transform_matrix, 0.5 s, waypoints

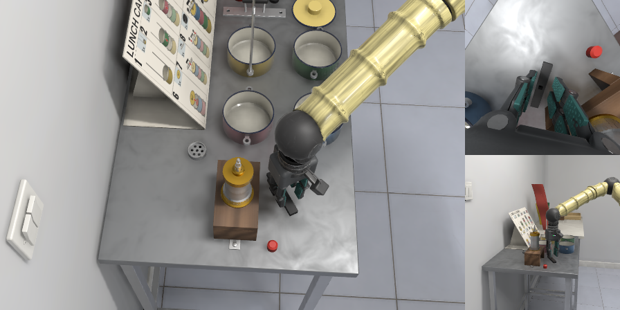R 636 -313 51, 0 0 -100, 84 54 0, 32. Base. Camera 700 206 1157, 5 -47 -88, -99 -12 1
matrix: -0.542 0.840 0.001 0.636 0.840 0.542 -0.002 -0.313 -0.002 0.000 -1.000 0.051; gripper: 0.032
base: 0.000 0.000 0.000

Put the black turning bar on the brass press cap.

matrix: -0.541 0.841 0.002 0.636 0.841 0.541 -0.001 -0.314 -0.002 0.001 -1.000 0.038
